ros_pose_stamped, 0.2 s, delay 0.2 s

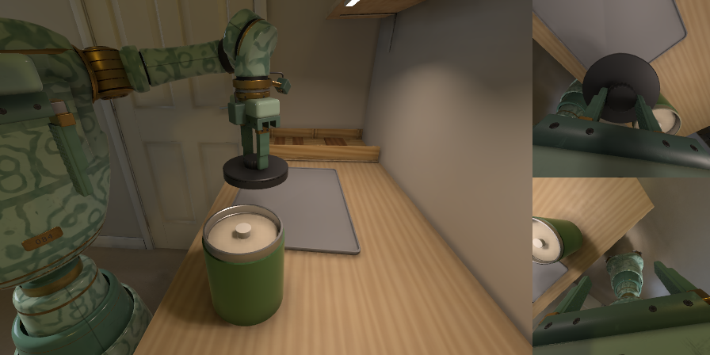R 436 -44 277, 0 0 -100, 0 -100 0, 110. L 446 308 207, 0 0 -100, 91 -41 0, 48. Camera 724 -60 392, -51 74 -45, 83 56 -2
right_pose: {position: {x: 0.4359, y: -0.0438, z: 0.2766}, orientation: {x: 1.000, y: 0.000, z: -0.001, w: 0.001}}
right_gripper: {position: 0.1100}
left_pose: {position: {x: 0.4457, y: 0.3083, z: 0.2068}, orientation: {x: -0.839, y: -0.544, z: 0.001, w: 0.000}}
left_gripper: {position: 0.0483}

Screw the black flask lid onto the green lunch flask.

right_pose: {position: {x: 0.4359, y: -0.0441, z: 0.2769}, orientation: {x: 1.000, y: 0.000, z: -0.001, w: 0.000}}
left_pose: {position: {x: 0.4897, y: 0.2262, z: 0.2141}, orientation: {x: -0.806, y: -0.592, z: -0.001, w: -0.004}}
left_gripper: {position: 0.0384}
